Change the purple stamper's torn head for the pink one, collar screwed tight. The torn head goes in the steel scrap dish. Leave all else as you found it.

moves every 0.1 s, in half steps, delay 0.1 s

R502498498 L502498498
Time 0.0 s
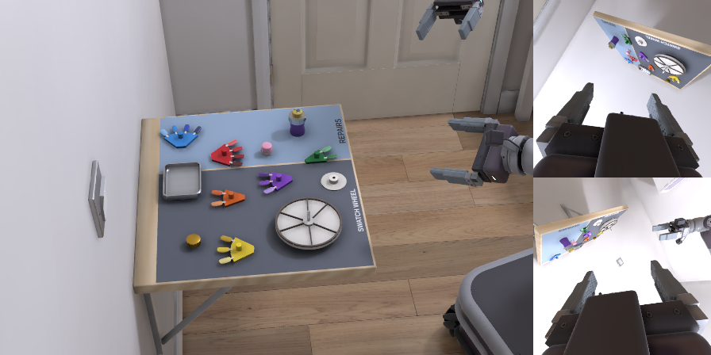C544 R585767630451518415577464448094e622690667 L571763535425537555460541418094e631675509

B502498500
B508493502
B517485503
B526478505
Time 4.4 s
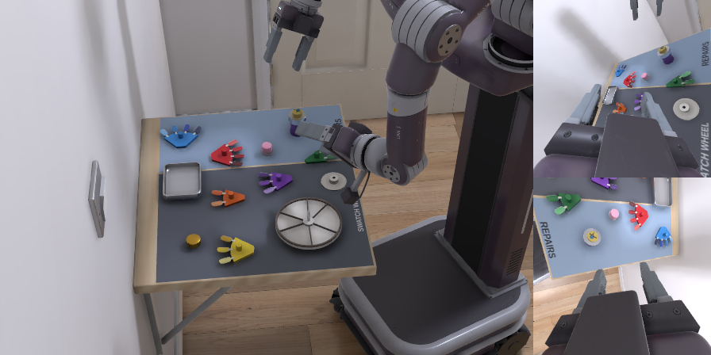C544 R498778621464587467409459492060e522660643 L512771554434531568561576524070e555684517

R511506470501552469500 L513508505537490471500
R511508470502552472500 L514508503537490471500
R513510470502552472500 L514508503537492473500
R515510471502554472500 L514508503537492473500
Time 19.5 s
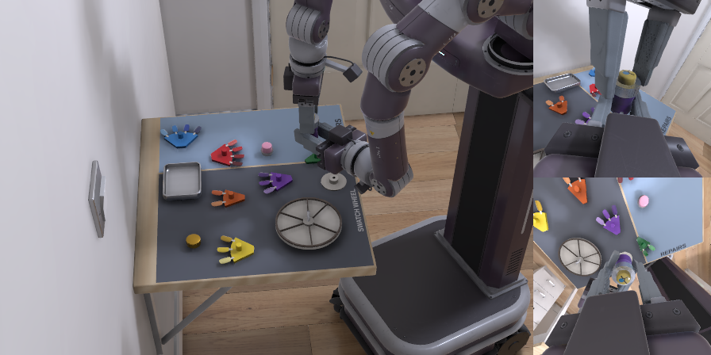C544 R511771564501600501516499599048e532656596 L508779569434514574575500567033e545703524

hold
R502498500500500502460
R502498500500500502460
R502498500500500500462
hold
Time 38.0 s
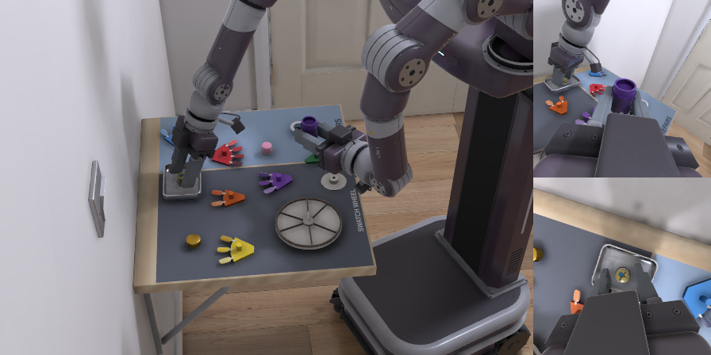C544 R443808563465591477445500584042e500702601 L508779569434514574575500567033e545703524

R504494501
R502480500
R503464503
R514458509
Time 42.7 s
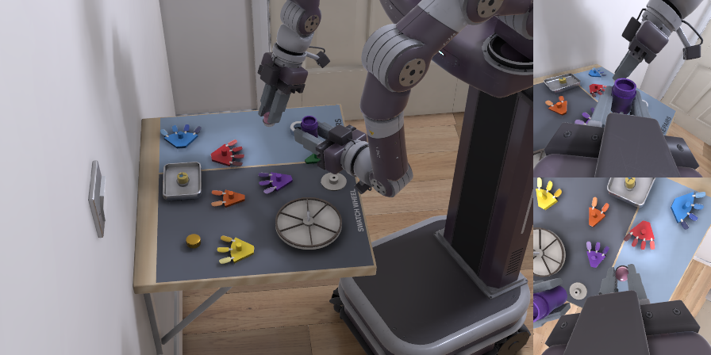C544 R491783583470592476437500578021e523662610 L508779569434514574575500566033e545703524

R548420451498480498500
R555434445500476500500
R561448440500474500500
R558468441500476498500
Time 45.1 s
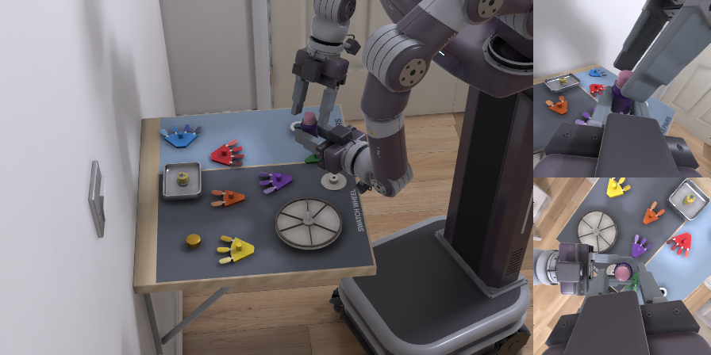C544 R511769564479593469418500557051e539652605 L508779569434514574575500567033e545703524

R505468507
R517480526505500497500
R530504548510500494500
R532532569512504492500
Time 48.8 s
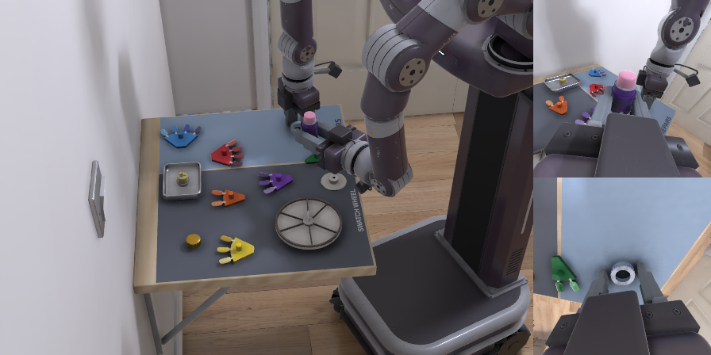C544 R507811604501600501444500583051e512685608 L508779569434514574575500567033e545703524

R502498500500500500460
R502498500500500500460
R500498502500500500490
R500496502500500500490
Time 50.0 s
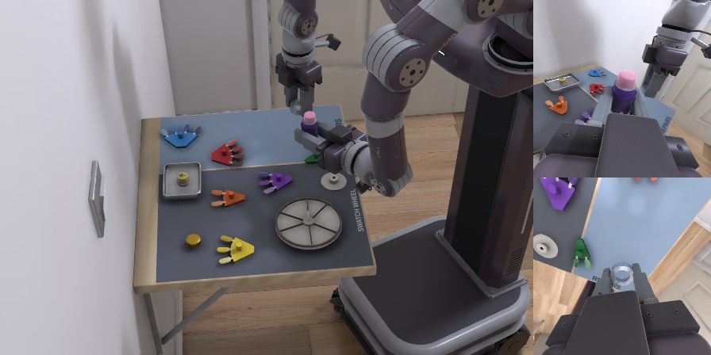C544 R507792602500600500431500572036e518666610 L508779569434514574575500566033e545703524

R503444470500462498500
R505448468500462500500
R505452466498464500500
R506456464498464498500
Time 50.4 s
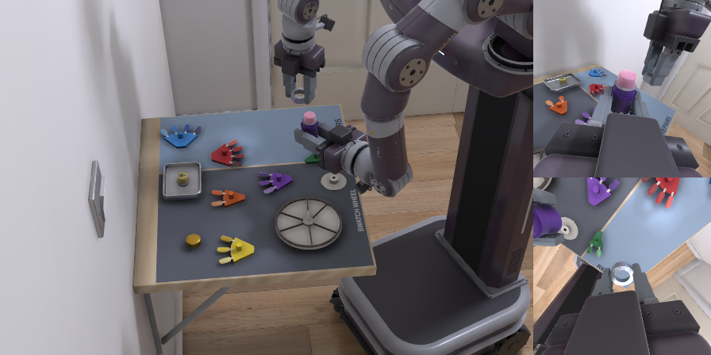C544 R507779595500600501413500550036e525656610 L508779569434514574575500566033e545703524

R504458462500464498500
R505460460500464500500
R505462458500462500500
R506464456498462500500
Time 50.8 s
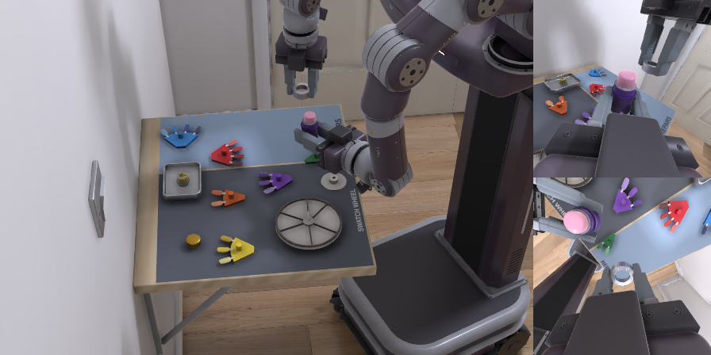C544 R508770587501600501403501524036e530650609 L508779569434514574575500567033e545703524

R506466454498464500500
R505466450498464500500
R506468446500464500500
R508472444500466498500
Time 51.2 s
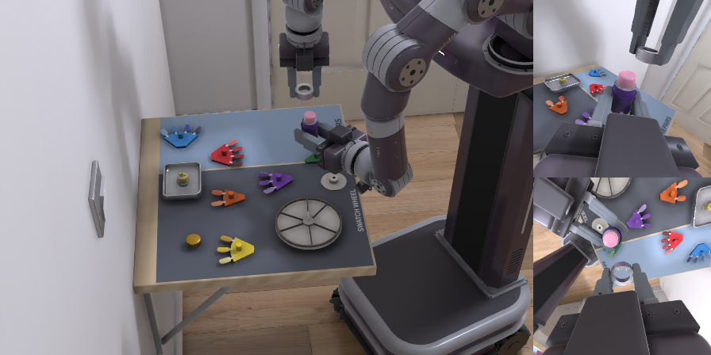C544 R509763576501600500400501496036e533647606 L508779569434514574575500567033e545703524

R507482448498472498500
R506494456498478500500
R503508476498486502500
R502516492
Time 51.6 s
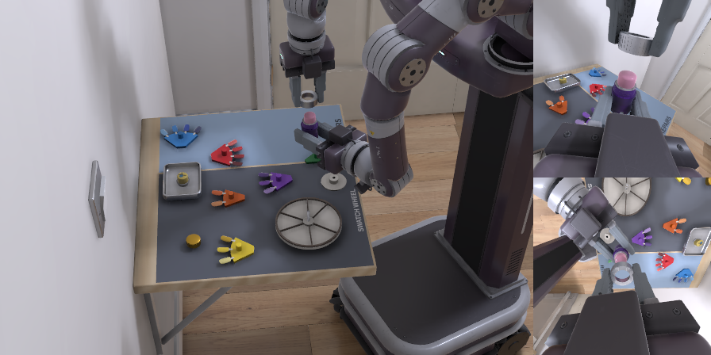C544 R511759565501600501403502475036e535648602 L508779569434514574575500567033e545703524

R502512500
R502504502500500500500
hold
hold
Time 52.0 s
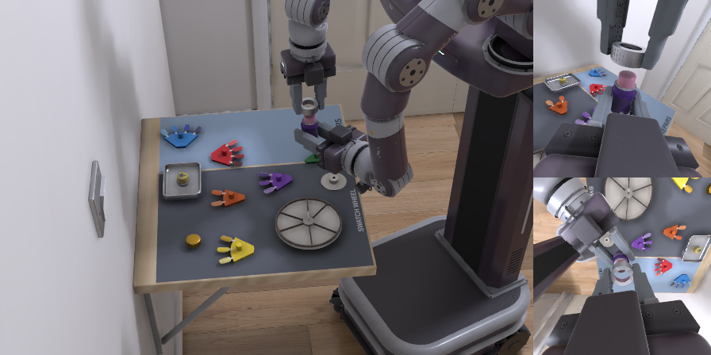C544 R511762564501600500404501472036e535650600 L508779569434514574575500567033e545703524

hold
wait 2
R503498505
hold
R502498502
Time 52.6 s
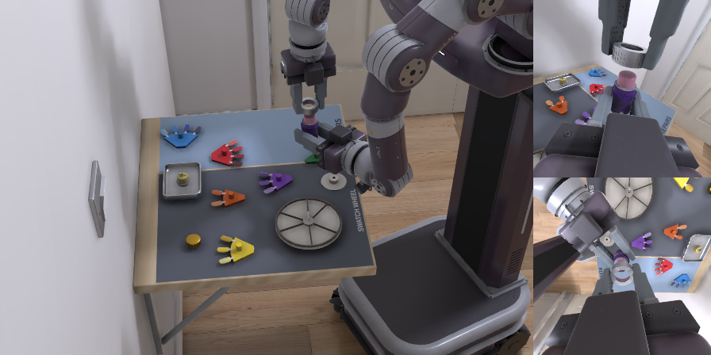C544 R511762564501600500404501472036e535650600 L508779569434514574575500567033e545703524

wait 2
R503512503
R503524503
R503528503
R502524502500494500500
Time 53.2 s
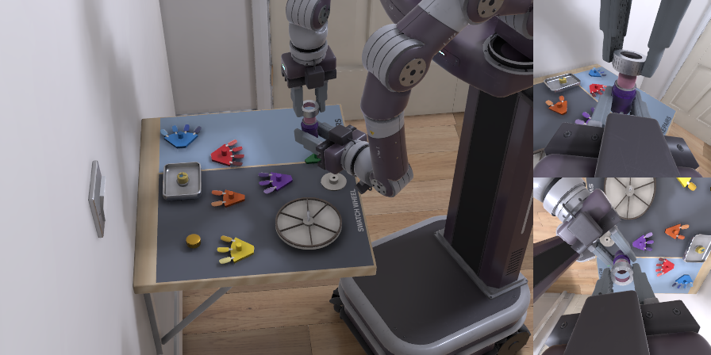C544 R511765564501600501404501472036e534652599 L508779569434514574575500567033e545703524

R503516503500458500500
R502506502498420500500
R502502502498402500500
R502502502498398500500
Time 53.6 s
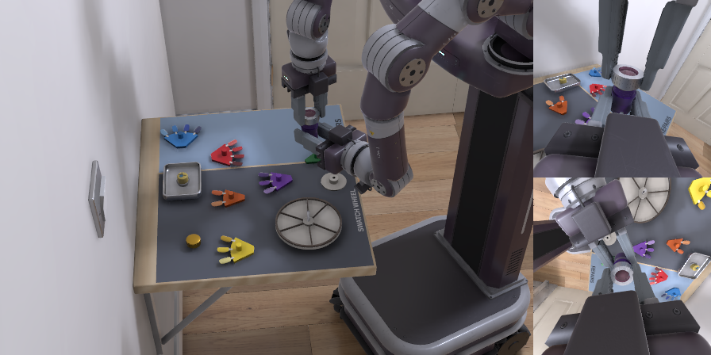C544 R511768564501600501417502444036e533654598 L508779569434514574575500567033e545703524

R502502502498398500500
R502502502498400500500
R502502502498400500500
R502502502498398502500
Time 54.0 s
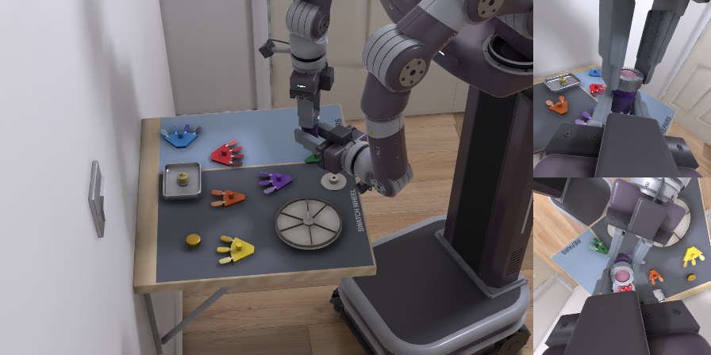C544 R511769565501600501479501402036e533654597 L508779569434514574575500567033e545703524

R502504502498398502500
R502504502500406500500
R502504500500442500500
R502502500498478500500
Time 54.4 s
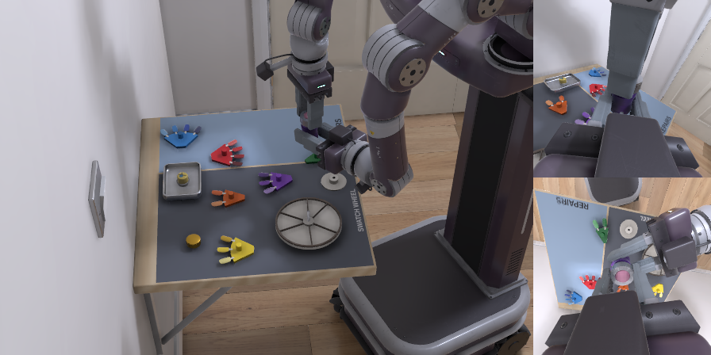C544 R511770565501600501551500414036e533655597 L508779569434514574575500567033e545703524

R502500502
hold
hold
hold
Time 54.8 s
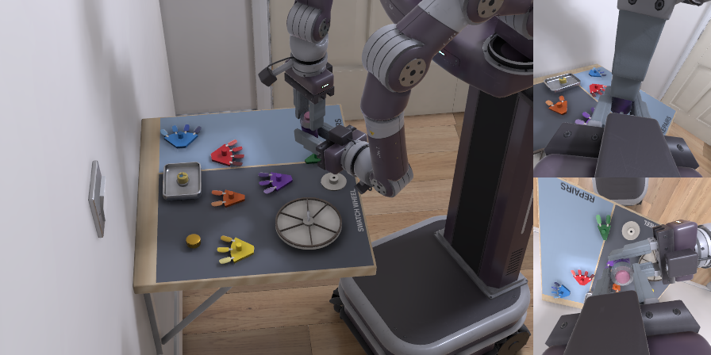C544 R511771565501600500559499419036e532655597 L508779569434514574575500566033e545703524

R502500502
R502502502502508500500
R502500502502544500500
R502500500500584500500
R502500500500602500500
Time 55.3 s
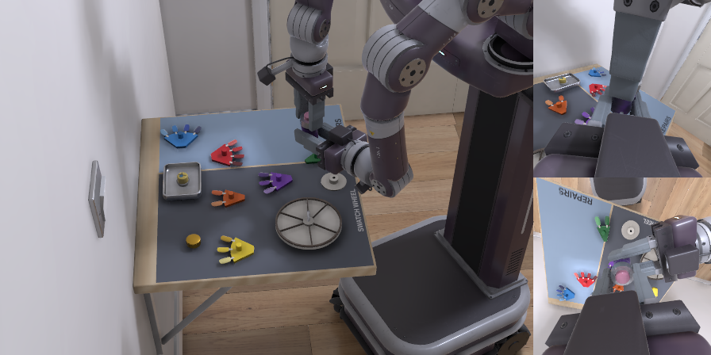C544 R511771565501600500547500412036e532656597 L508779569434514574575500566033e545703524

R502498502500606498500
R502498502500606498500
R502500500502606500500
R504500501502606500500
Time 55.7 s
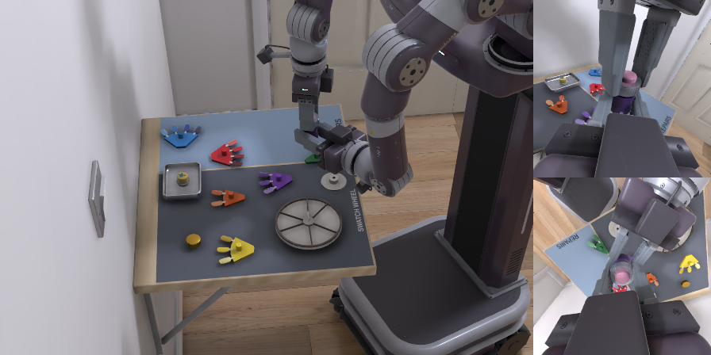C544 R511771565501600500471500404036e532656597 L508779569434514574575500566033e545702524

R502500500500606500500
R502498500500606500500
R502498500500606500500
R502500500500604500500
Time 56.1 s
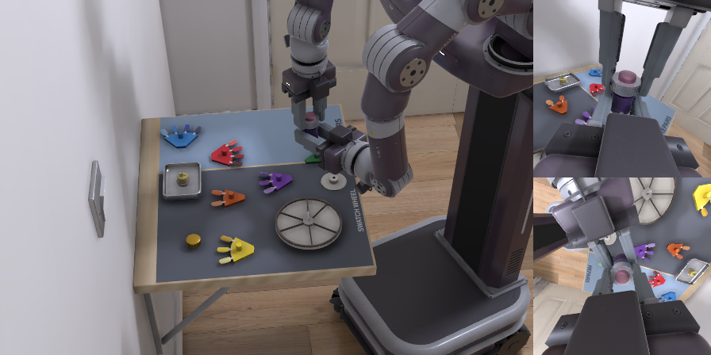C544 R511771565501600501411501454036e532656596 L508779569434514574575500566033e545703523

R502500500500604500500
R502500500500606500500
R502500500500606500500
R502500500498606500500
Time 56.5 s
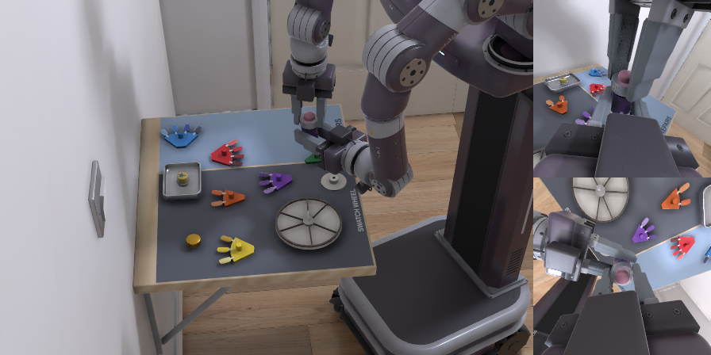C544 R511771565501600501405500531036e532656596 L508779569434514574575500567033e545703523

R502500500498606500500
R502498500500606500500
R502498500500606500500
R500500500500606502500
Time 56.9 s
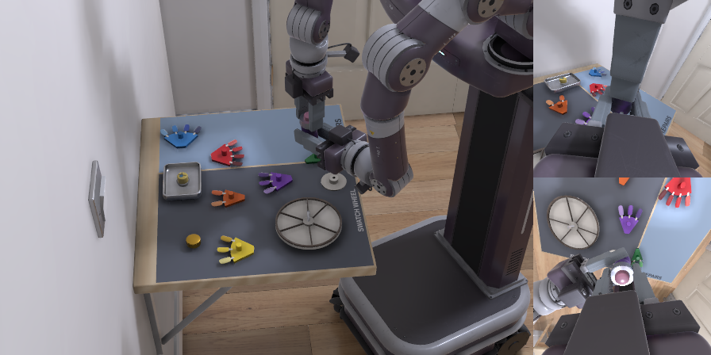C544 R511771565501600501456500590036e532656596 L508779569434514574575500567033e545702524

R500500502500606502500
R502498502500606502500
R502498502500606502500
R502500500500606502500
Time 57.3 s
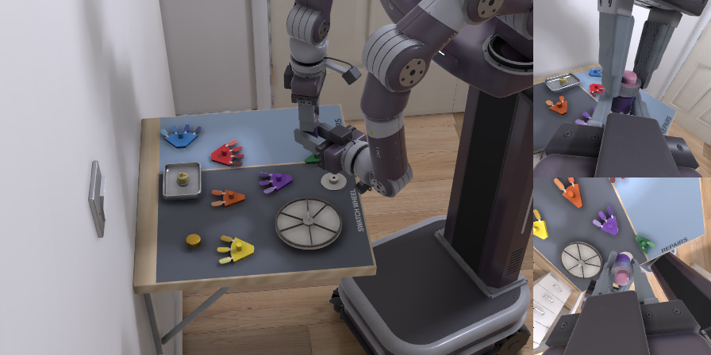C544 R511771565501600501534499594036e532656596 L508779569434514574575500566033e545703524

R500500500500604500500
R500498502500604500500
R500498502500606502500
R502498502502606502500
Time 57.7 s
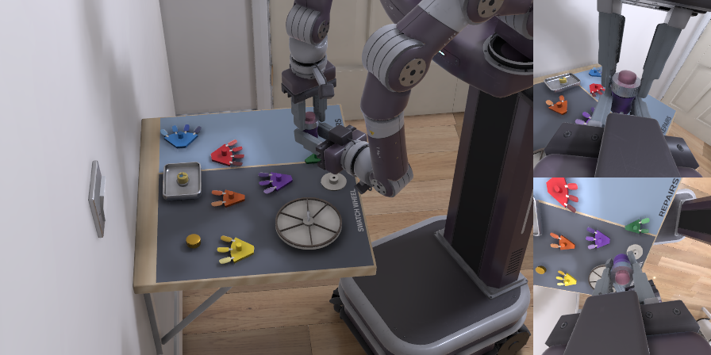C544 R511772565502600500591498542036e532656596 L508779569434514574575500566033e545702524

R502498502502598502500
R502500500500562500500
R502500502500522500500
R502498502
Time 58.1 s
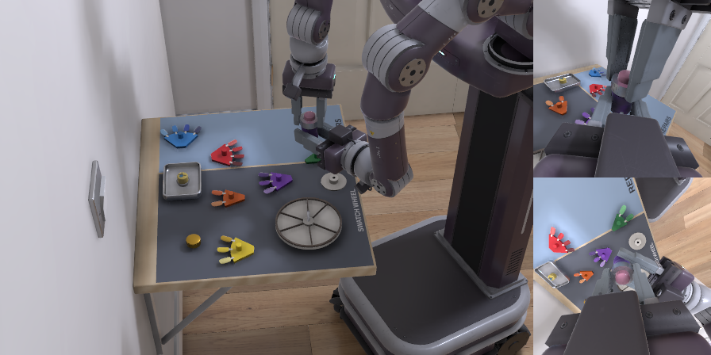C544 R511772565501600500597499478036e532656596 L508779569434514574575500566033e545703524

hold
R502498502500500500512
hold
hold
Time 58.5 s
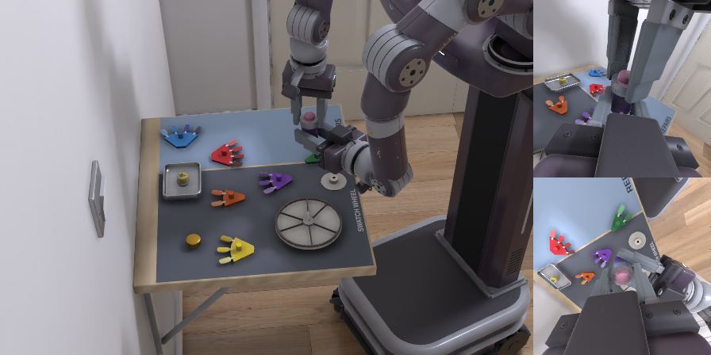C544 R511772565501600500597499476048e532655596 L508779569434514574575500567033e545703524

hold
R502500500500492500500
R502500500500456500500
R502498502498418500500
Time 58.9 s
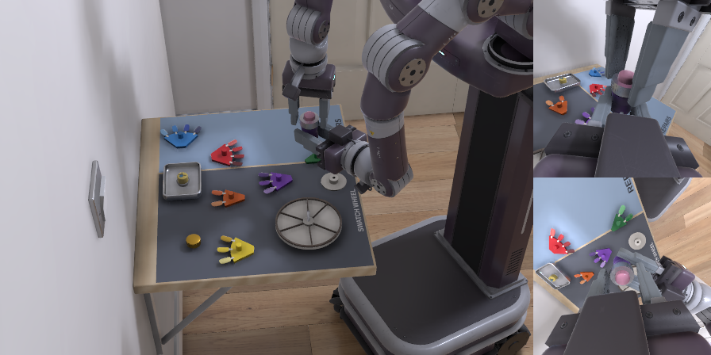C544 R511772565501600501598499482048e532656596 L508779569434514574575500567033e545703524

R502498502498400500500
R502498502498396500500
R502498502500396500500
R502498502500396500500
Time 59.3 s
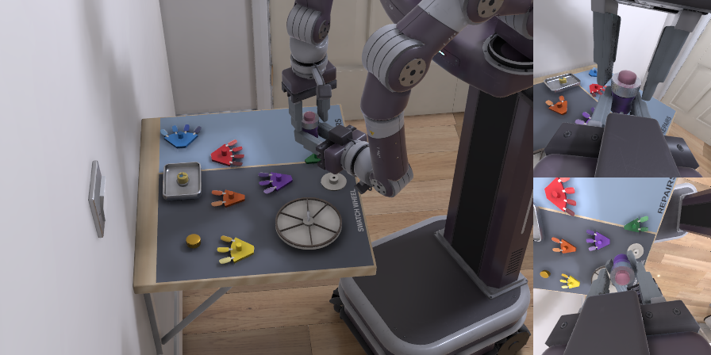C544 R511772565501600500584499554048e532656596 L508779569434514574575500567033e545703524

R502498500498396500500
R502498502498396500500
R500498502498396500500
R500498502500396500500
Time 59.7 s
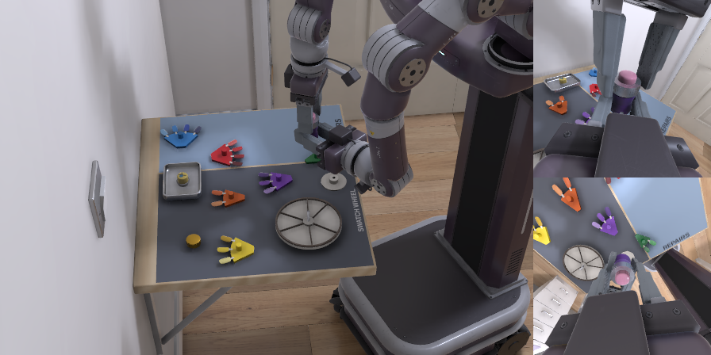C544 R511772565501600500521500598048e532655596 L508779569434514574575500567033e545703524

R502500502500396500500
R502500500500396498500
R502498502500396498500
R502498502498396500500
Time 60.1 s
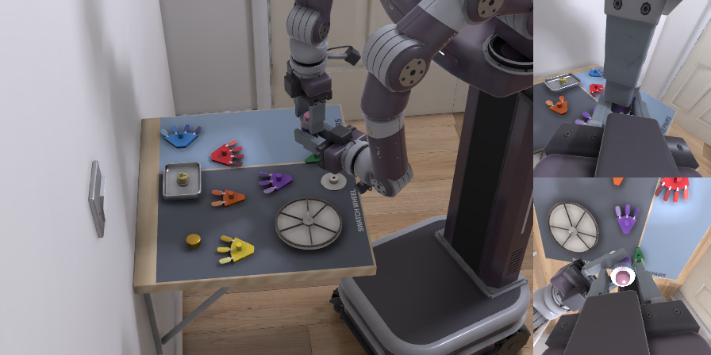C544 R511772564501600501446500584048e532656596 L508779569434514574575500567033e545703524

R502498502498396500500
R502498502498396500500
R502498502498396500500
R502498502500396500500
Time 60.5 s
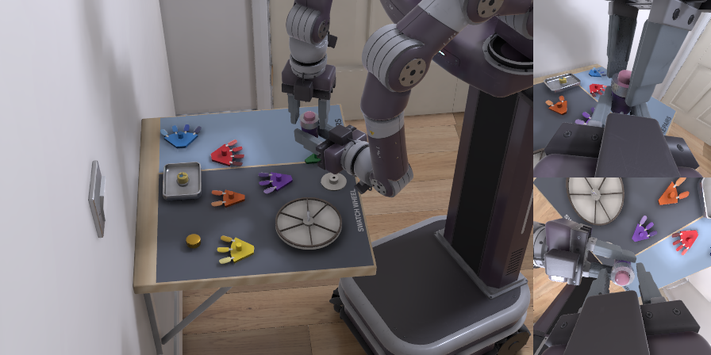C544 R511772565501600500402501521048e532655596 L508779569434514574575500567033e545703524

R502498500500396500500
R502498500498396500500
R502500502498398500500
R502500502498404500500
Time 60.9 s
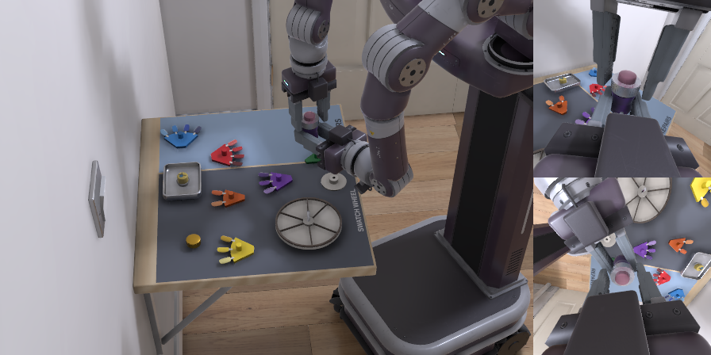C544 R511772564501600500416501446048e532655596 L508779569434514574575500567033e545703524

R502498502500440500500
R500498502500478502500
hold
hold
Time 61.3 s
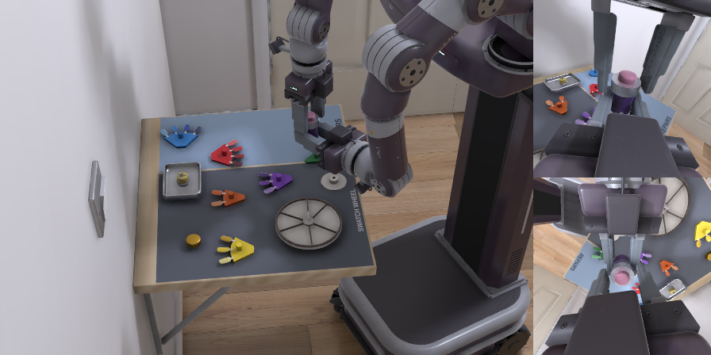C544 R511772565501600501441501419048e532656596 L508779569434514574575500567033e545703524

R502498502500502500460
R502498502500500500460
R502498500500500500463
hold
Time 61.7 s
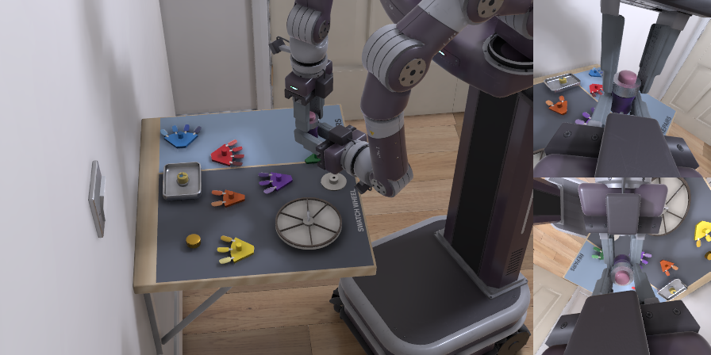C544 R511772565501600501441501419037e532656596 L508779569434514574575500567033e545703524

R502498500500508500500
R502498502500544500500
R502498502500582500500
R502498502500600500500
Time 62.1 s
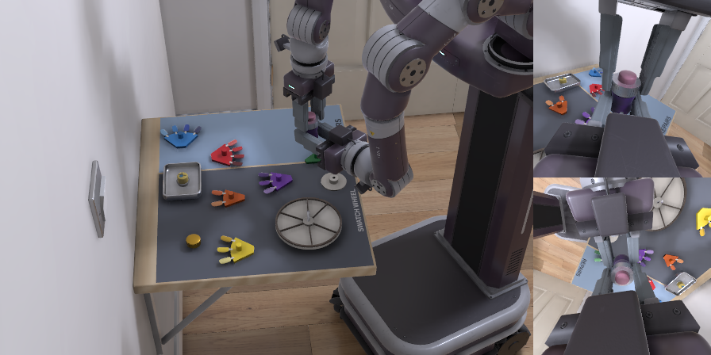C544 R511772565501600501424501435037e532656596 L508779569434514574575500566033e545703524

R502498500500604500500
R502498500500604500500
R502498500500604500500
R502498502500604500500
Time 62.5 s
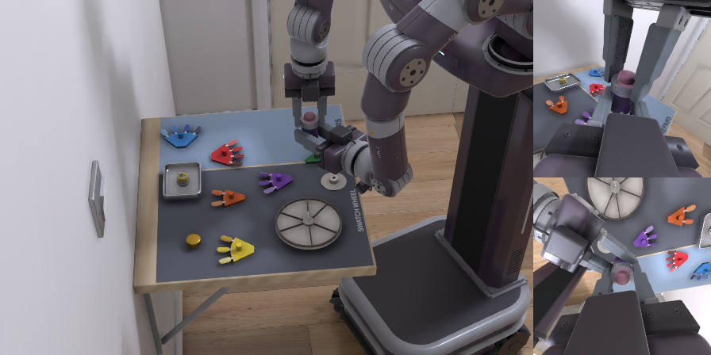C544 R511772565501600500400501507037e532655596 L508779569434514574575500566033e545703524

R502498502500604500500
R502498502500604500500
R502498500500604500500
R502498500500604500500
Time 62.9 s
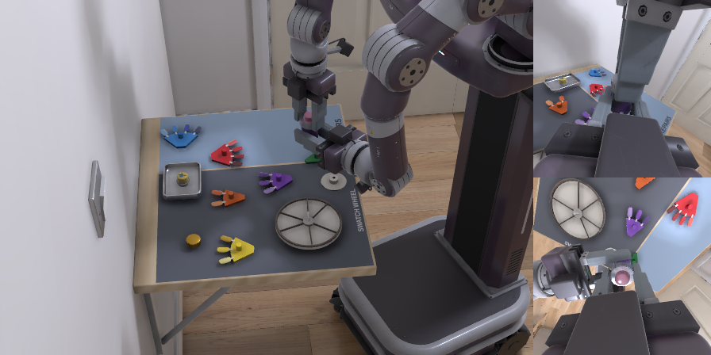C544 R511772565501600501434500575037e532655596 L508779569434514574575500566033e545702524

R502498500500604500500
R502498500500604500500
R502498502500606500500
R502498502500604500500
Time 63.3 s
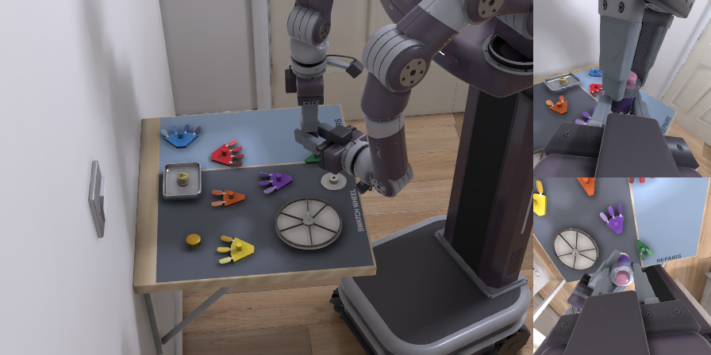C544 R511772565501600501507499600037e532656595 L508779569434514574575500566033e545702524

R502498502500604500500
R502498500500604500500
R502498500500604500500
R502498500500604502500
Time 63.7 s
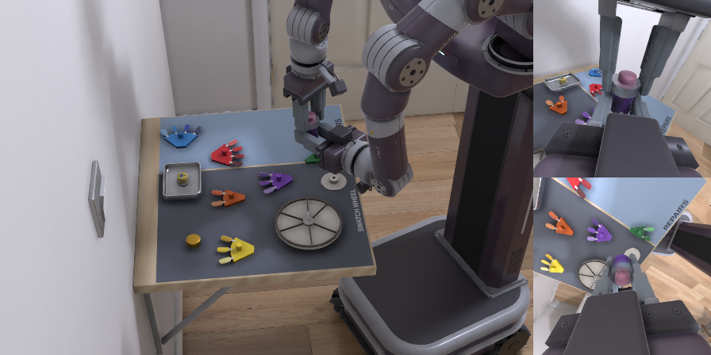C544 R511772565501600501575498566037e531656595 L508779569434514574575500566033e545702524

R502498502500604502500
R502498502500604500500
R502498500500596500500
R500498500500560500500
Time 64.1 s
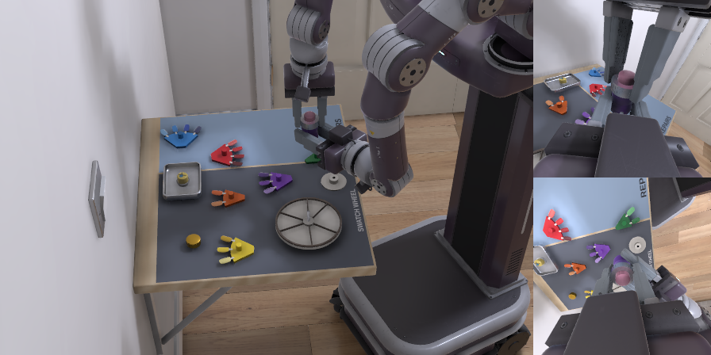C544 R511772565501600500600499494037e531655595 L508779569434514574575500566033e545703524

R502498500500522500500
hold
hold
R502498502500500500511
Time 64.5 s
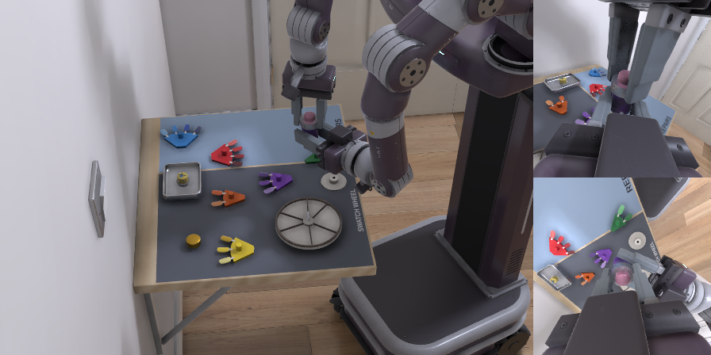C544 R511772565501600500597499476037e531655595 L508779569434514574575500566033e545703523

hold
hold
hold
R502498502500492500500
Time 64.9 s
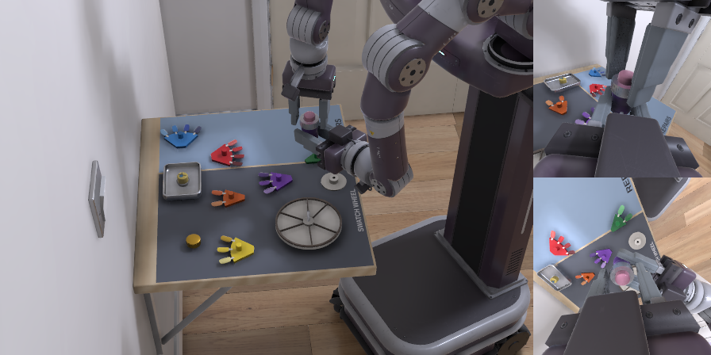C544 R511772565501600501597499476048e531655595 L508779569434514574575500567033e545703524

R502498502500456500500
R502498500498418500500
R502498500498400500500
R502498502498396500500
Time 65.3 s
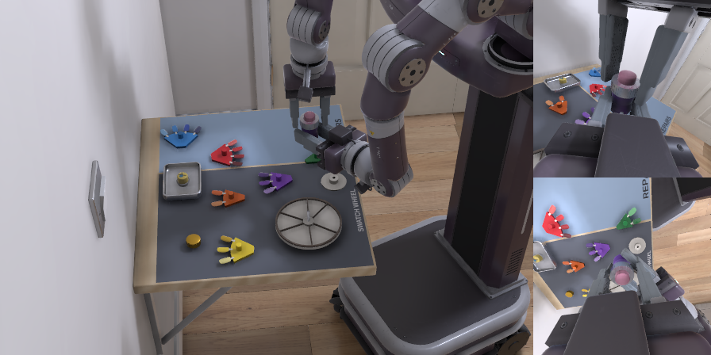C544 R511772564501600500599499517048e531655595 L508779569434514574575500567033e545703524

R500498502498396500500
R500500502500396500500
R502500502500396500500
R502498502498396500500
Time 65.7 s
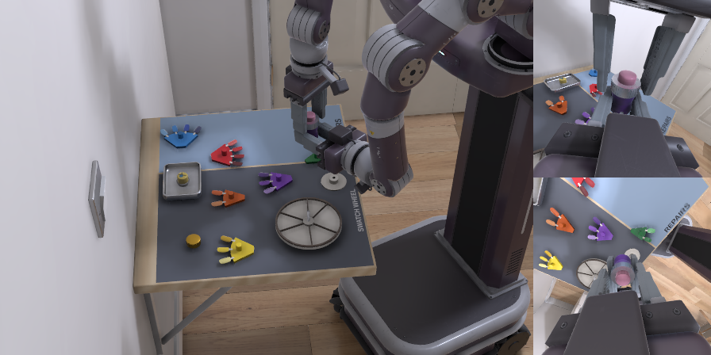C544 R511772565501600501557499582048e531655595 L508779569434514574575500567033e545703524

R502498502498396500500
R502498502500396500500
R502498500500396500500
R502498500500396498500
